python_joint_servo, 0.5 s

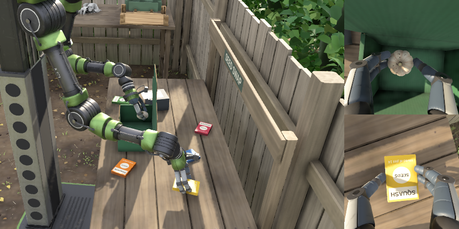R joints 22 16 77 40 -84 65, 627 -358 80, 38 -13 -91, -13 -99 8, 61, tips 0 -41 145, 12 35 147, -12 40 147. L joints -17 -25 121 30 -58 97, 401 100 100, 46 7 -89, 13 -99 -1, 48, tips 0 32 145, 12 -31 146, -12 -35 147. Torso joints 697. Base. Camera 553 -1431 1048, 0 85 -52, 100 4 6
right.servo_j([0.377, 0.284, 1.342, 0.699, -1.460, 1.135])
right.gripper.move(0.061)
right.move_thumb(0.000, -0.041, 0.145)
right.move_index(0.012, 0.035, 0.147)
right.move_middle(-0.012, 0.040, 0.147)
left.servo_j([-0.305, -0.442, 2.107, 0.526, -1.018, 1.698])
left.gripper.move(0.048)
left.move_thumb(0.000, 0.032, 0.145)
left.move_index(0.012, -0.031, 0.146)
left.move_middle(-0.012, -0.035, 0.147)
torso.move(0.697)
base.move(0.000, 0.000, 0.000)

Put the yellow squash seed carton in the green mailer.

right.gripper.move(0.047)
right.move_thumb(0.000, -0.032, 0.144)
right.move_index(0.012, 0.029, 0.146)
right.move_middle(-0.012, 0.030, 0.146)
left.servo_j([-0.300, -0.405, 1.864, 0.616, -0.845, 1.551])
left.gripper.move(0.034)
left.move_thumb(0.000, 0.024, 0.143)
left.move_index(0.012, -0.027, 0.145)
left.move_middle(-0.012, -0.026, 0.145)
